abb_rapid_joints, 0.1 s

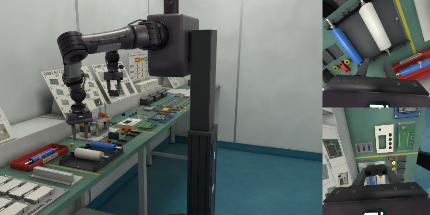R joints 104 38 -115 98 -72 8 59, 495 -184 229, 0 0 -100, -100 0 0, 57. L joints 80 55 -113 103 -61 -13 102, 414 262 88, 1 0 -100, 57 82 1, 43. Torso joints 849. Base. Camera -420 1302 525, 37 -90 -22, -93 -38 -1
T_ROB_R: MoveAbsJ [103.5,37.7,-115.4,97.7,-71.6,8.4,59.0], vmax, fine, tool0;
T_ROB_R: g_MoveTo 56.8;
T_ROB_L: MoveAbsJ [80.3,54.8,-112.6,103.2,-60.9,-12.6,101.6], vmax, fine, tool0;
T_ROB_L: g_MoveTo 43.3;
Set_torso [849.1];
Set_base [0.0,0.0,0.0];

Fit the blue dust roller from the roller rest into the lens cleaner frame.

T_ROB_R: g_MoveTo 46.8;
T_ROB_L: MoveAbsJ [76.0,53.9,-109.8,109.7,-62.6,-18.1,124.9], vmax, fine, tool0;
Set_base [0.2,-0.1,0.0];
